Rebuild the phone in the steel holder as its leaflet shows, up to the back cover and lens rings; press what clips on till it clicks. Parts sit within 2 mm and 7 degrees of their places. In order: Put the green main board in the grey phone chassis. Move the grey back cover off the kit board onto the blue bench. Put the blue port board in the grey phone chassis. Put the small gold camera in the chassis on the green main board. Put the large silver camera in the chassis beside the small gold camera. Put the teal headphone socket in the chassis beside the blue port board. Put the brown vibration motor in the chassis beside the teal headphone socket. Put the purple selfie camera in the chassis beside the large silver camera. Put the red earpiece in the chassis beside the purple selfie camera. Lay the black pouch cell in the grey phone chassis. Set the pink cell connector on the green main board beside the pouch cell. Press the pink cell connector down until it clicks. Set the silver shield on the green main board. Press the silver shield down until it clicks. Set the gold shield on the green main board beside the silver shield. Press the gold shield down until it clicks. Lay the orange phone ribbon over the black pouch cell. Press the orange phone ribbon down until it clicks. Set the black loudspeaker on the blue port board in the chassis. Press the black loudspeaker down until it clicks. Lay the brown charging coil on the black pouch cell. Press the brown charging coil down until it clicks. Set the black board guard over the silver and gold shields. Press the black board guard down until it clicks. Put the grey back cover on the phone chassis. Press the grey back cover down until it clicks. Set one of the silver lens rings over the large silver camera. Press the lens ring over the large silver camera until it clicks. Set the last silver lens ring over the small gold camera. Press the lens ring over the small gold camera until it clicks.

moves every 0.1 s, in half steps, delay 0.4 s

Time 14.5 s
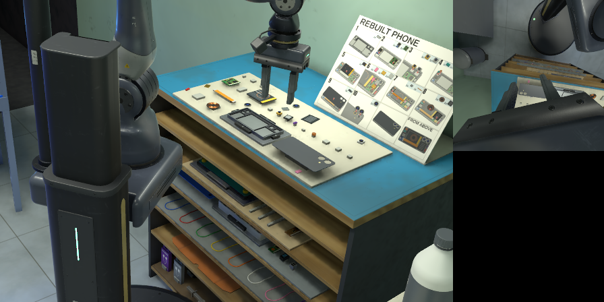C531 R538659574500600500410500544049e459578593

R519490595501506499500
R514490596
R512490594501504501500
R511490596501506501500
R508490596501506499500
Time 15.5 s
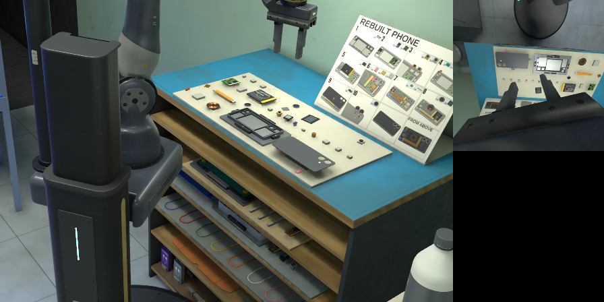C531 R547654626500600499415500553049e469579599

R488494573501504499500
R490496547
R493496526
R498498511
R499500504
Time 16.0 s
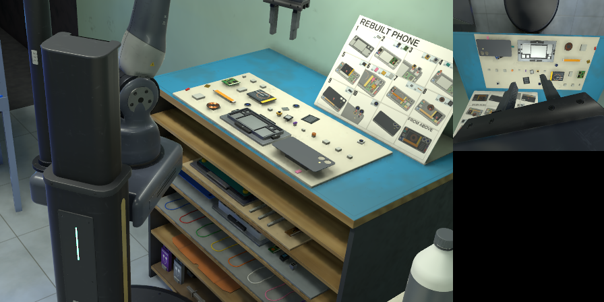C531 R546651652500600499418501557049e475581608

R499500501
hold
hold
R498502509500502500500
R493506523
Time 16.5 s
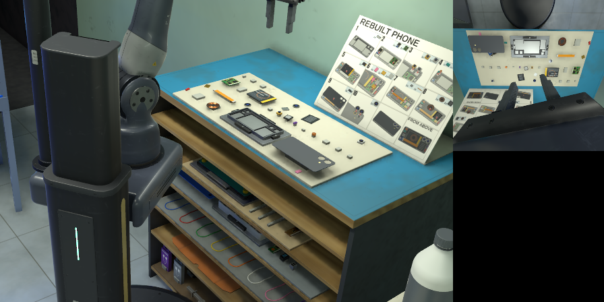C531 R544651659500600499418500558049e476582611

R485516540500504500500
R477528555500508500500
R471544565500510500500
R468558571500510500500
R468566571500510500500
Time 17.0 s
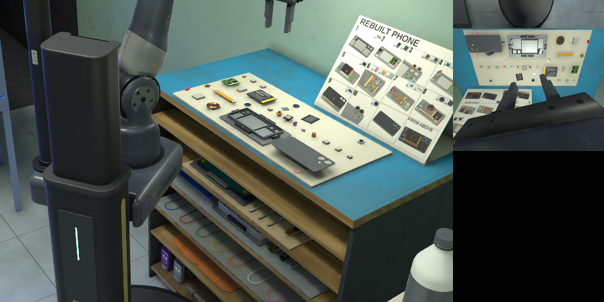C531 R543652663500600499419500559049e477582612

R470568572501510501500
R470568572501510501500
R470568572503510500500
R468568571501510499500
R470568570500510500500
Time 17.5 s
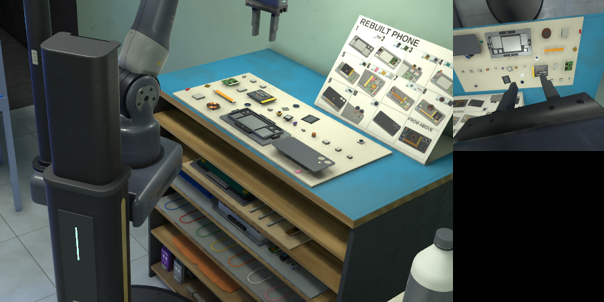C531 R535667681500600499425501566049e479586621

R468568571501510501500
R468568571503510500500
R468568571501510499500
R470570570500510500500
R472570567501508501500
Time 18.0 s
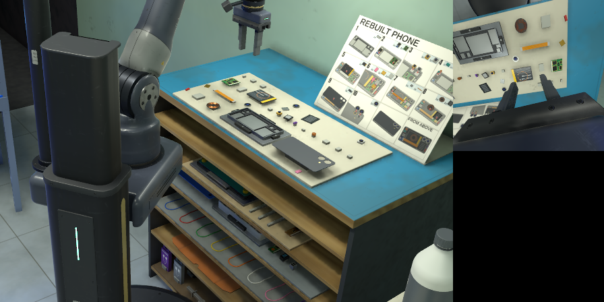C531 R527686701500600499432501573049e483593636

R475566558501508501500
R482558541
R490550523501504499500
R495532509
R499518501
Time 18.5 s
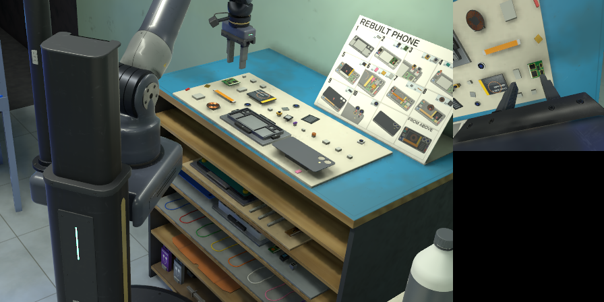C531 R519705720499600499438501579049e484606653

R500508497
hold
hold
R501498499
hold
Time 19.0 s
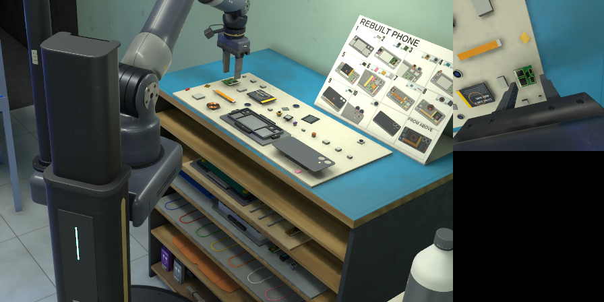C531 R517715725500600499440501580049e485614660

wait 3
R500498497
R498496496
hold
R500498497
hold
hold
R500506494501498501500
R498514490
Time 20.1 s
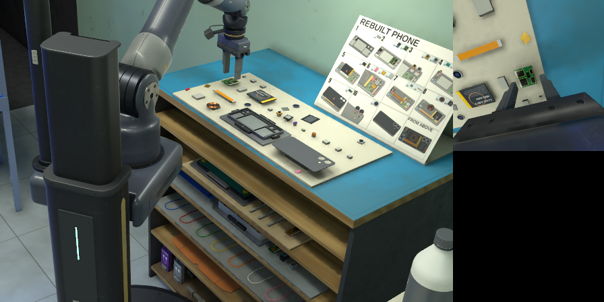C531 R517715725500600499440501580049e485614659

R498518490
R497518492
R500512494
R500506497
hold
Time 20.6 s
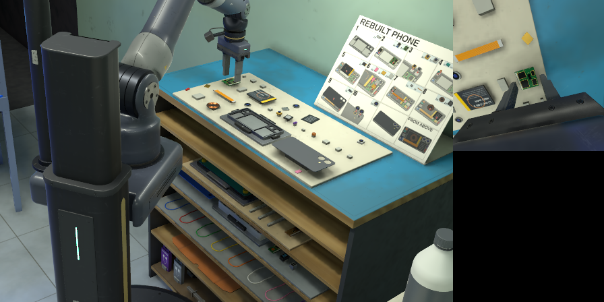C531 R517717724499600500440500580049e485614659

R499500499
R500500497500500500489
hold
R500498497
hold
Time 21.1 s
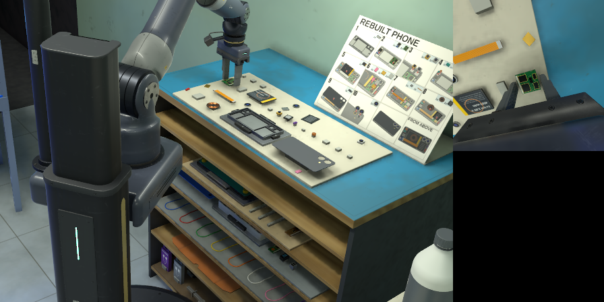C531 R517720723499600500440500580049e486615660

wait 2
R500492497
R500482494501500501492
R506470476
R513464453
R520466427
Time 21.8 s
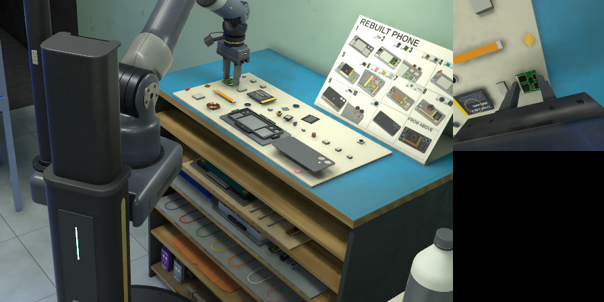C531 R517720723499600500440500580040e486615660

R525476407
R526488397499500499500
R527496398
R527498398
R524498398
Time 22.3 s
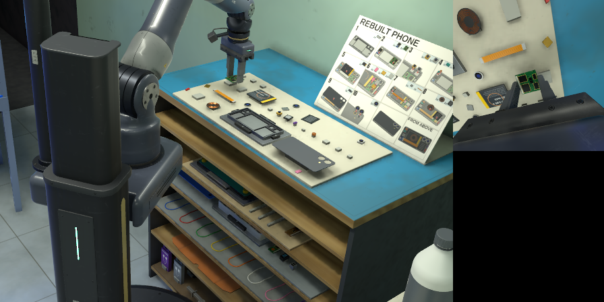C531 R520712711499600501440499580040e486607652

R524500398
R527500398
R529500397
R526502397
R524508398
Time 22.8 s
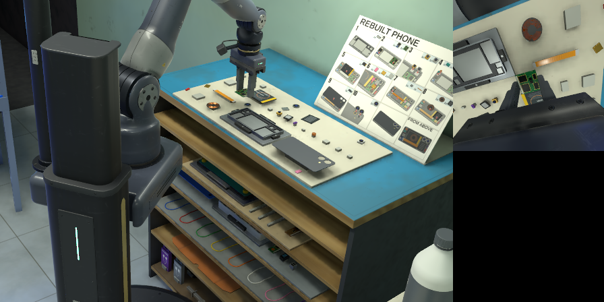C531 R527712684499600500440499580040e488596637

R527510398
R528512404
R522512415
R514508443
R507504471
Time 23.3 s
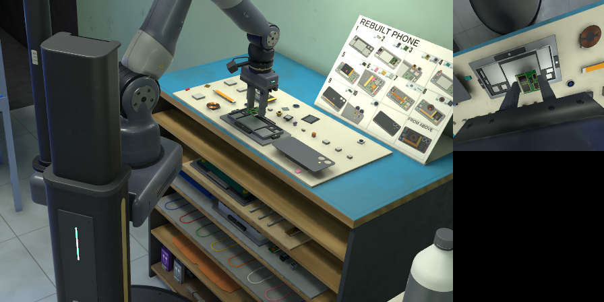C531 R534713656499600500440499580040e490591624

R502502489
R500502494
R500500497
hold
hold
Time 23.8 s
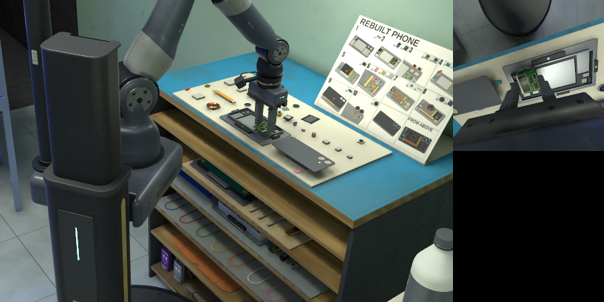C531 R539715640499600500440499580040e493590616

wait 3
R499500501
hold
R499500501
hold
hold
R499502499
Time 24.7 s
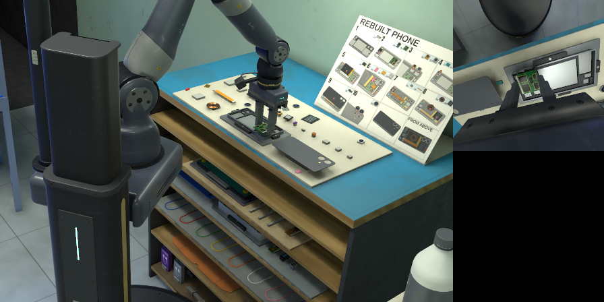C531 R539716640499600500440500580040e494590615

R499506499
R499506499499498499500
R500502500499498499510
R500500500500500500509
hold
hold
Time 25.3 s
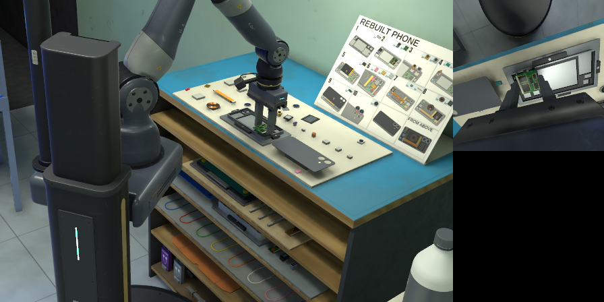C531 R538716640499600500440500580040e494590616

hold
hold
R499492499500500500537
R500486497500498500500
R504476493500490500500
R509470487500480500500
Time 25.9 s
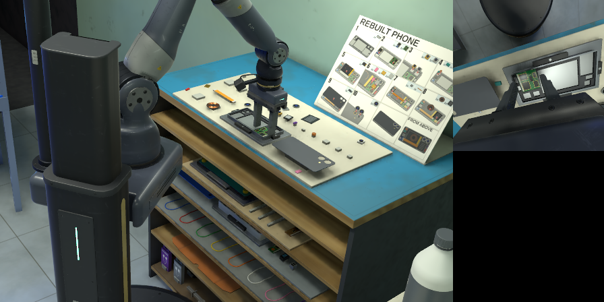C531 R539717640499600500439500579049e494590616

R515474481501472499500
R516482477500468500500
R517490475500466500500
R516498477500464500500
R517500475500464500500
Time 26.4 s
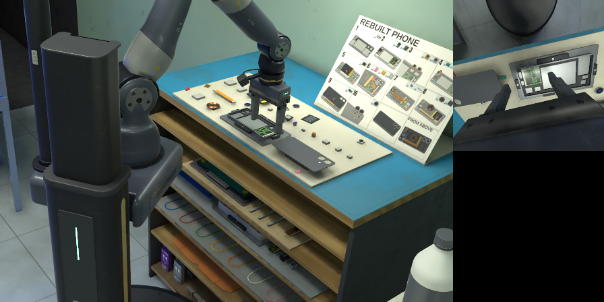C531 R540711638500600500431500573085e492588614

R517500475500466500500
R517500475499466499500
R517500475499464499500
R517498475500464500500
R517498475500464500500
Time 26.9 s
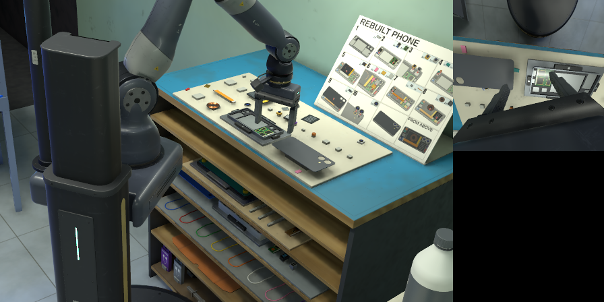C531 R545710631499600500411499546086e492588610

R516500477500466500500
R516500477500464500500
R519500476500464500500
R519500476499466499500
R517500475499466499500
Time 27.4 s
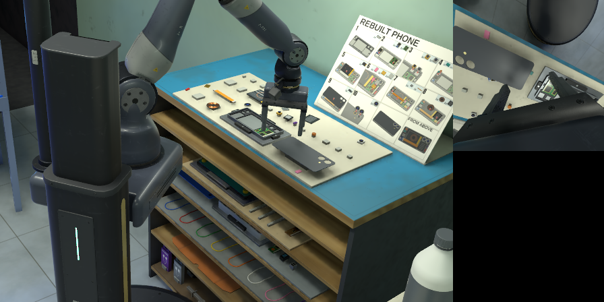C531 R549710624500600500401500514086e495589608

R516498477500464500500
R517500475499464501500
R517502475500464500500
R517504475500466500500
R516502477499466499500
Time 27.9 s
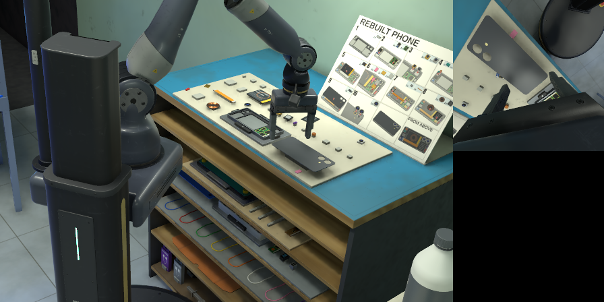C531 R554710618500600500402500481086e498590605

R514504478499468499500
R513504479500472500500
R509504487500480500500
R504500493500490500500
hold
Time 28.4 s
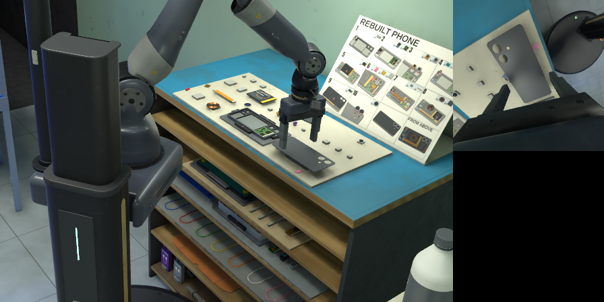C531 R559711611500600499413499450086e501591602

R500500500
hold
hold
hold
R503506500
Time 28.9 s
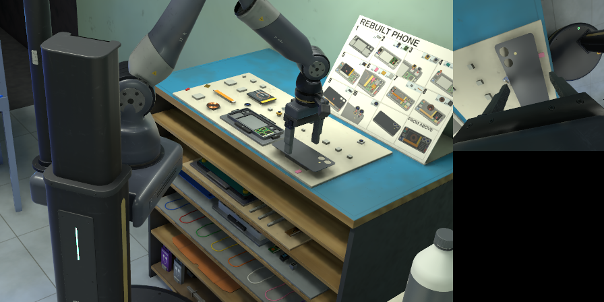C531 R561711609499600500420499440086e502592601

R506514500
R506518500
R504518498
R501514499
R500508500
hold
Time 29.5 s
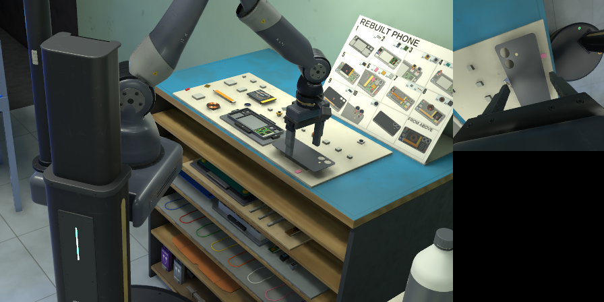C531 R562713609499600499420499440086e504593601

hold
R497500500501500499489
hold
hold
R500498500
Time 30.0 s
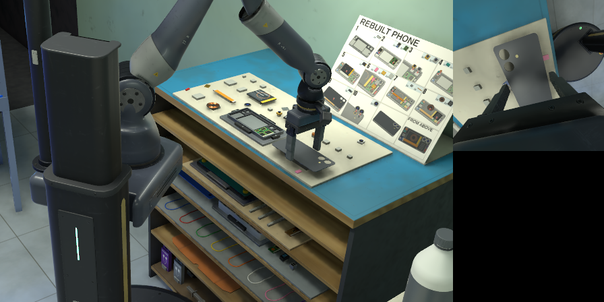C531 R562716609499600499420499440086e506595601

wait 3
R499494499
R499486499500500500495
R504478496500506500500
R508472491500514500500
R515478484500524500500
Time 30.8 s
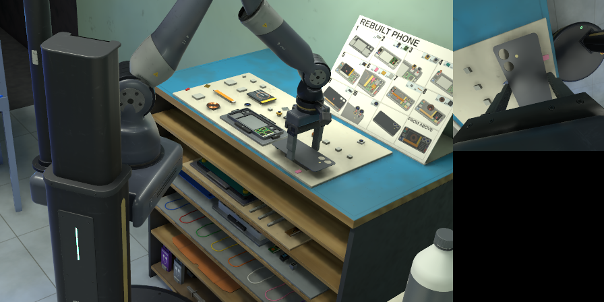C531 R562716609500600500420500440077e506595601

R522488479500532500500
R524496476500536500500
R524498476500536500500
R523500475500536500500
R523500475500536500500
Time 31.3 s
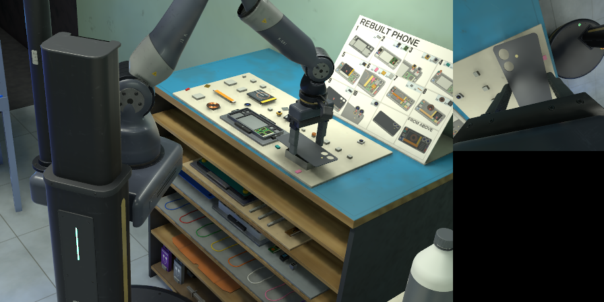C531 R564711607500600500414500448077e504593600

R523498475499536499500
R523498475499536499500
R523500475500536500500
R523500475500536500500
R524498476500536500500
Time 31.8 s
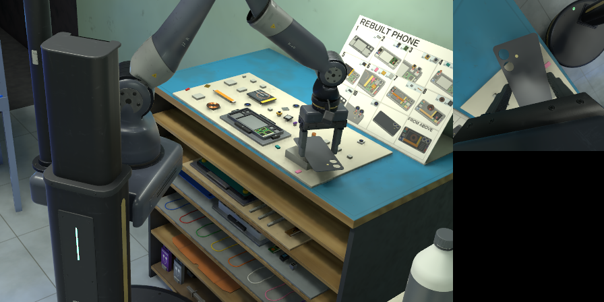C531 R570711601500600500403500477077e508596597

R523500478500536500500
R523500475500534500500
R523498475500536500500
R524498476500536497500
R523500478500536497500
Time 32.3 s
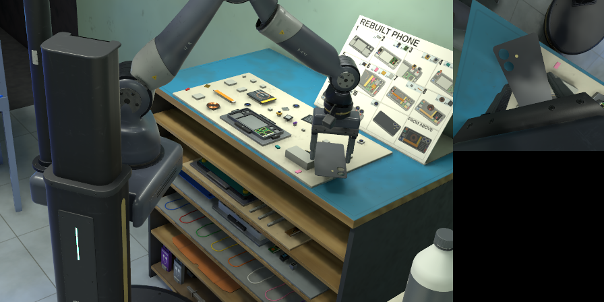C531 R578711593500600500401500514077e512599594

R521508476500536500500
R523516475500536500500
R523526475500536500500
R523534475500536500500
R522538479500532500500
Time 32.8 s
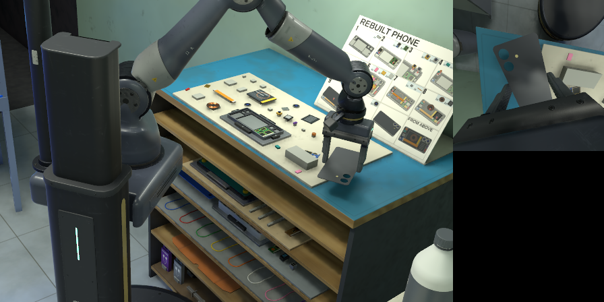C531 R584711586500600500412500547077e516602591

R517534481499528499500
R512524487499520499500
R505512494501510499500
R501506499
hold
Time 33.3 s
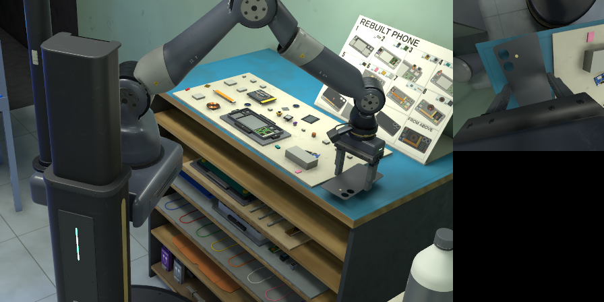C531 R591719580499600500432500573077e523610587

hold
hold
hold
hold
hold
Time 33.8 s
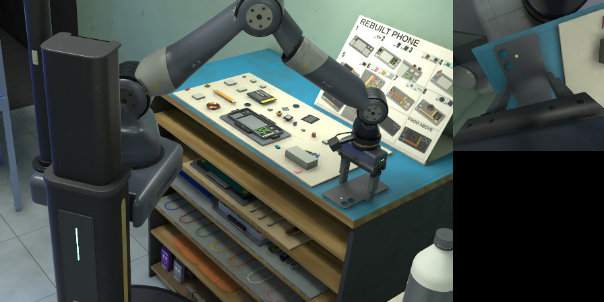C531 R593723578500600500439500579077e525613586

hold
R497500500499502501500
R497504500
R499504501
R499502501500500500510
R499500501500500500509
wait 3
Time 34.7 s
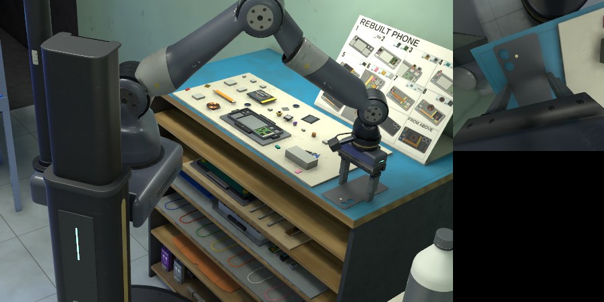C531 R593723578499600500440500580077e526614586

hold
R497494500499500499465
R497488503
R492476512500496500500
R484466526500492500500
R470458548500486500500
R458456567500480500500
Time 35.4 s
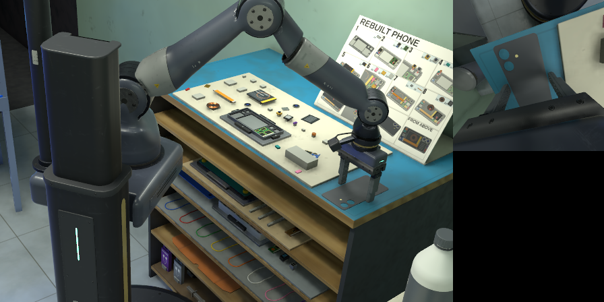C531 R592723578499600499440500580078e525614586

R453462579500478500500
R452474580500476500500
R452486580501476501500
R452494580501476501500
R454502577500478500500
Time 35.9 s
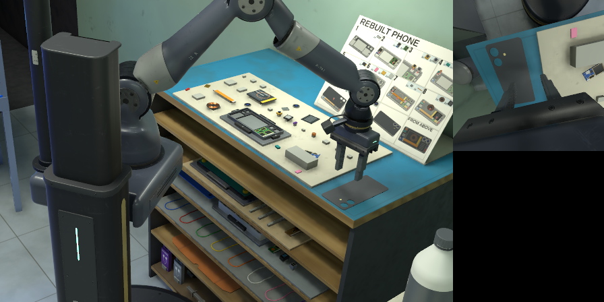C531 R587714588500600499432500573051e519605591

R459510573500478500500
R465520557501482501500
R475526540501488501500
R488522519
R496512507
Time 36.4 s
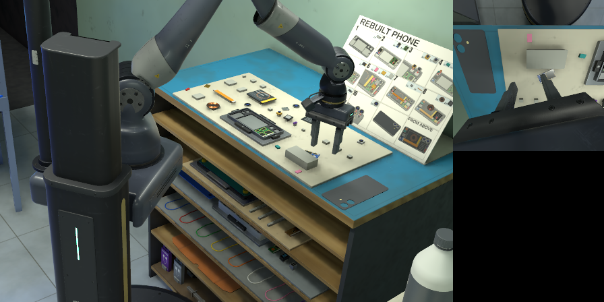C531 R574711609500600499418500557051e510598602

R499506499
hold
hold
R500500500
hold
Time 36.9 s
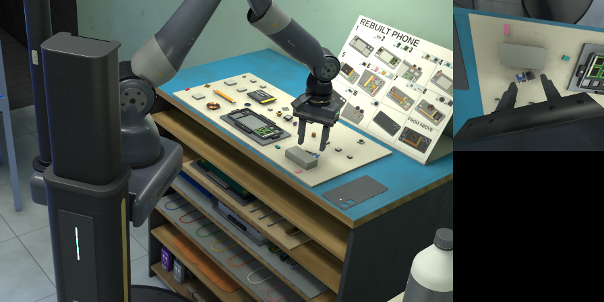C531 R569716619499600499413500549051e510598606

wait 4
R499500499
hold
hold
hold
R500506497501498499500
R500514494501494499500
R498518493500494500500
R500518494
R500512497500498500500
